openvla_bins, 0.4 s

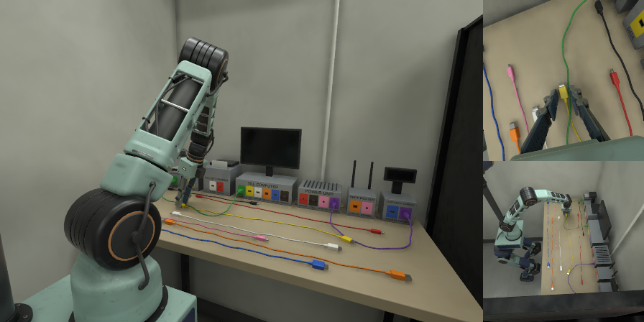R -233 154 937, -33 88 33, 45 -16 88, 28. Base. Camera 363, 2 -98 -19

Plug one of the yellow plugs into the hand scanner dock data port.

128 128 128 128 128 128 0 128 128 128
